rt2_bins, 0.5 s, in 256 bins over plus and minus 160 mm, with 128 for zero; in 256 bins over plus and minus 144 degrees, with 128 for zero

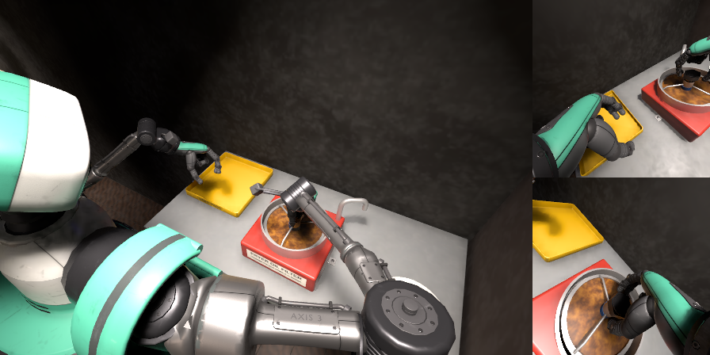R 450 -223 159, 0 0 -100, 96 27 0, 54, tips 16 12 124, 24 81 125, 7 81 125, -10 40 66, -21 39 60. L 429 71 205, -12 -39 -91, -96 26 1, 52, tips 15 -13 124, 24 -80 125, 6 -80 125, -10 -40 66, -22 -39 60. Base. Camera -40 -416 804, 63 37 -69, 48 -87 -2

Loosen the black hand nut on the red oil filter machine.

0 130 129 128 128 128 76 110 128 128 128 128 128 128 128 128 128 128 128 128 128 128 128 128 128 128 128 128 128 117 128 128 128 128 128 128 128 128 128 128 128 128 128 128 128 128 128 128
